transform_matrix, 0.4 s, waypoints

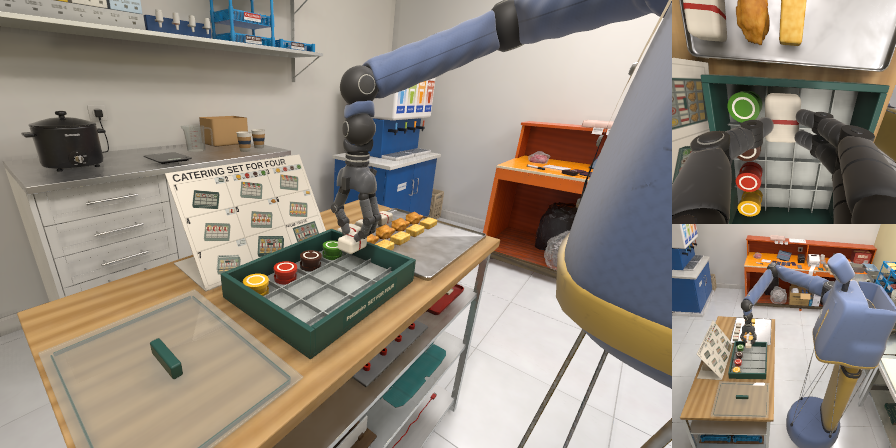R 686 -230 117, 0 0 -100, -100 -6 0, 28, tips 0 -25 177, 15 25 179, -15 26 177. Base. Camera 132 407 471, 65 -67 -37, -71 -71 3
matrix: 0.060 -0.998 0.004 0.686 -0.998 -0.060 -0.002 -0.230 0.003 -0.004 -1.000 0.117; gripper: 0.028; thumb: 0.000 -0.025 0.177; index: 0.015 0.025 0.179; middle: -0.015 0.026 0.177
base: 0.000 0.000 0.000

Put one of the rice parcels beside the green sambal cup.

matrix: 0.051 -0.999 0.004 0.687 -0.999 -0.051 -0.001 -0.232 0.001 -0.004 -1.000 0.073; gripper: 0.014; thumb: 0.000 -0.012 0.172; index: 0.015 0.013 0.175; middle: -0.015 0.020 0.175
